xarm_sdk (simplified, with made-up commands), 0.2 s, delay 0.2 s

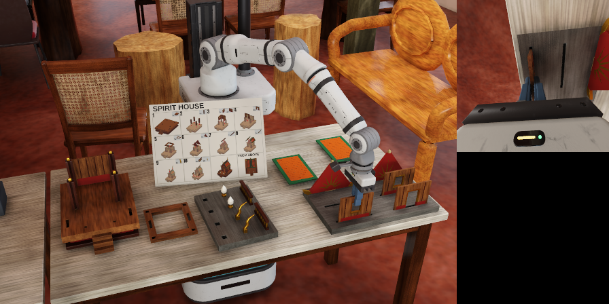R 720 277 95, 0 0 -100, -100 -1 0, 5. Base. Camera 1901 -465 1105, -82 22 -52, 27 96 -2
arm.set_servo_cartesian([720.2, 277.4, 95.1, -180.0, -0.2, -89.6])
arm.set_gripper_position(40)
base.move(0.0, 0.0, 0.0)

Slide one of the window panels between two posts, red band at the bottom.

arm.set_servo_cartesian([716.6, 267.4, 151.0, -180.0, -0.2, -85.8])
arm.set_gripper_position(0)
